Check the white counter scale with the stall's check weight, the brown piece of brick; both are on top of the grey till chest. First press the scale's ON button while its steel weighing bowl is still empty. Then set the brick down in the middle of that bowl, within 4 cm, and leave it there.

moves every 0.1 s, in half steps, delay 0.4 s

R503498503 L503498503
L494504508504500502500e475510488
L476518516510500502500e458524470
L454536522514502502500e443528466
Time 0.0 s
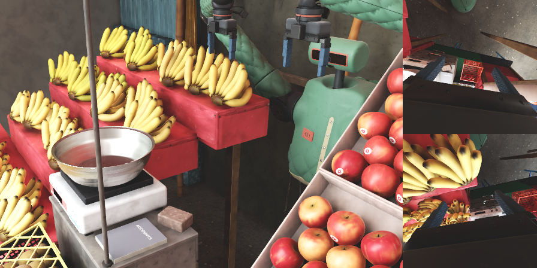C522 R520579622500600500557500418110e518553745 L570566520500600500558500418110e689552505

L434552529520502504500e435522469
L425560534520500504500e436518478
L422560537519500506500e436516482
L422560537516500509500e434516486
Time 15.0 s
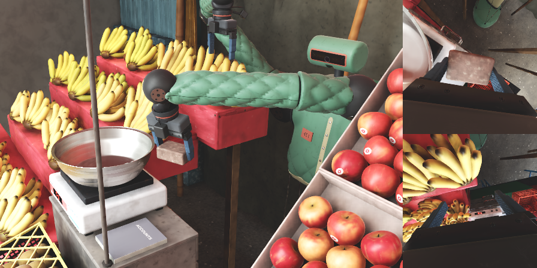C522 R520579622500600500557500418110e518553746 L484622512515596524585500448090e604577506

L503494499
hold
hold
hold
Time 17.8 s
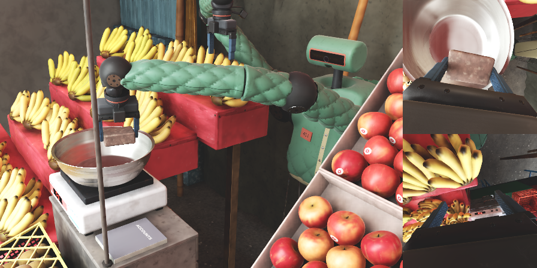C522 R520579623500600500558500418110e518553745 L440622532491596526594500533090e573584533

L484560507500470500500
L490544504502480501500
L496532505502488501500
L500522500
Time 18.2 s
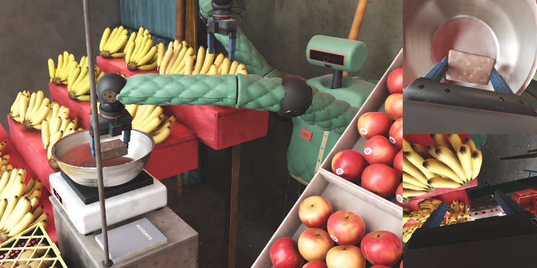C522 R520579622500600500557500418110e518553745 L433635535485596522582500557090e570587534

L504518500
L504508500
L506502500499500502520
hold
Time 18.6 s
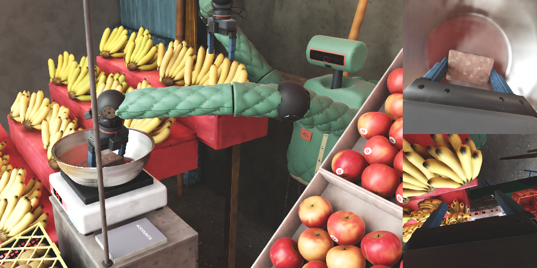C522 R520579622500600500558500418110e518553745 L429646537481596520572500569090e569590533

hold
hold
hold
hold
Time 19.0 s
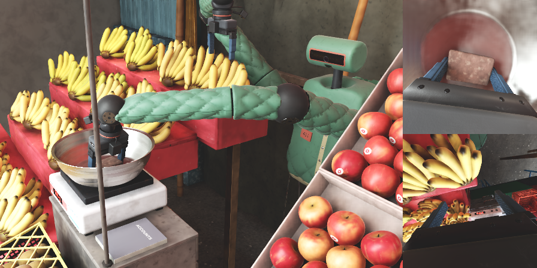C522 R520579622500600500558500418110e518553745 L429649537481596520572500570090e568591532

hold
L505496498
hold
hold
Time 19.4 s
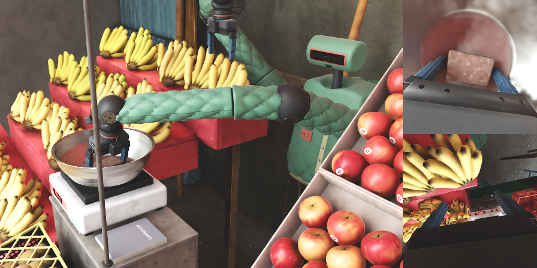C522 R520579623500600500557500418110e518553745 L429650537480596520572500570110e568591532

hold
hold
hold
L507496499
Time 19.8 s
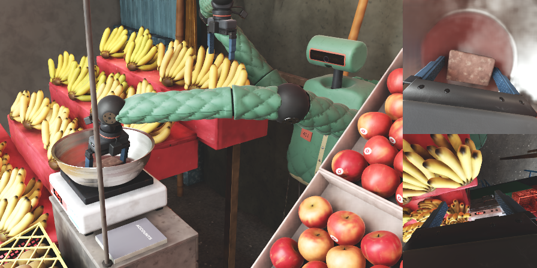C522 R520579622500600500558500418110e518553745 L429650537480596520572500570110e568591532

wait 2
L507496499
hold
L506492500
L506476500
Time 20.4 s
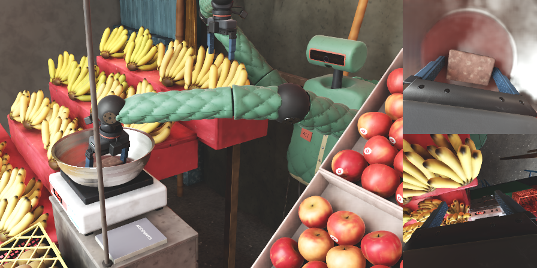C522 R520579622500600500557500418110e518553745 L429650537480596520572500570110e569591532

L508454501
L510428502
L513410505
L521402511
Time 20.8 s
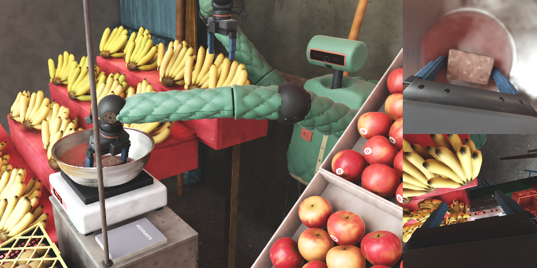C522 R520579622500600500558500418110e518553745 L429649537481596520572500570110e569591532

L534406518
L554422526
L573438534e538452492
L585460541
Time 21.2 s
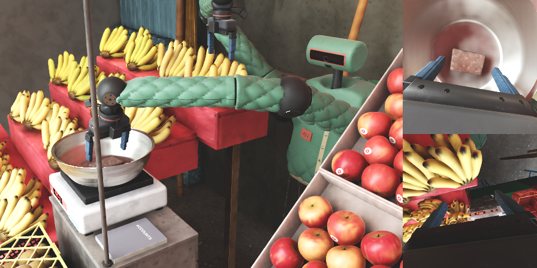C522 R520579622500600500558500418110e518553745 L430634537480596520572500570110e570587534

L591476546
L586488544
L578492541e542470487
L558496532
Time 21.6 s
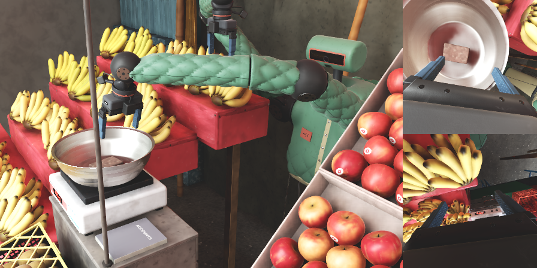C522 R520579622500600500558500418110e518553745 L442619544480596519572501570110e580574533

L538496522
L523496512
hold
hold
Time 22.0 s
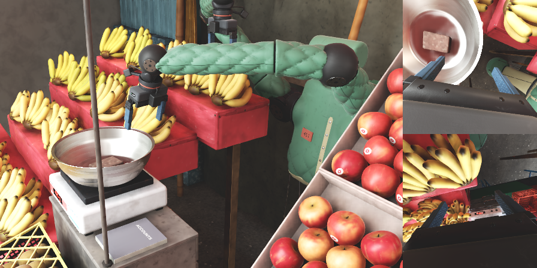C522 R521579622500600500557500418110e518553745 L459617553480596519572501570110e596562527

hold
hold
hold
hold
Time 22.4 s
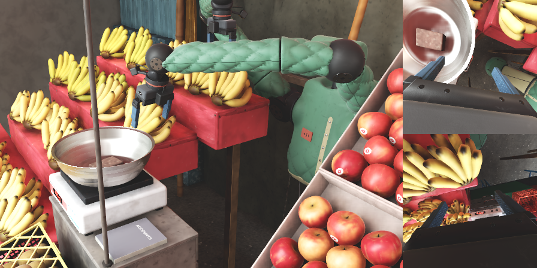C522 R520579623500600500558500418110e518553745 L462617555480596520572501570110e600559526

hold
hold
hold
hold
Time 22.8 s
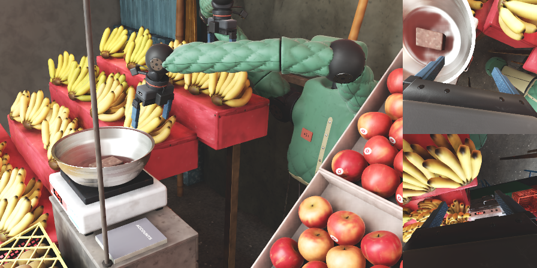C522 R520579622500600500558500418110e518553745 L462617555480596520572500570110e600559526

hold
hold
hold
hold
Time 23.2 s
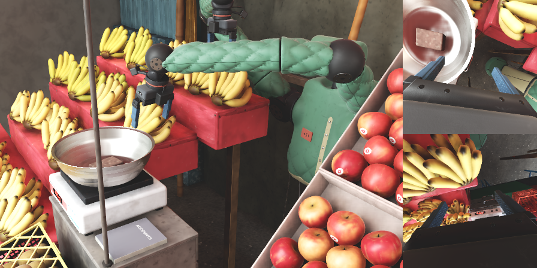C522 R520579622500600500558500418110e518553745 L462617555480596520572500570110e600559526

hold
hold
hold
hold
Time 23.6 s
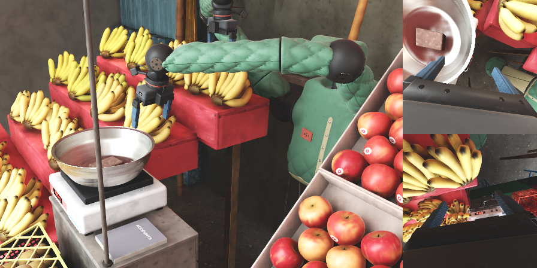C522 R520579622500600500558500418110e518553745 L462617555480596520572500570110e600559526

done
